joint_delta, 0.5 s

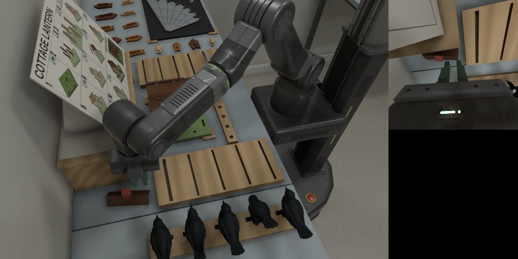R joints -34 50 48 0 78 128, 642 320 90, 4 2 -100, -100 7 -4, 15. Torso joints 326. Base. Camera 569 724 763, -11 -62 -77, -98 20 -2

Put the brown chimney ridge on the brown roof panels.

R525585370502571531500 B500500500
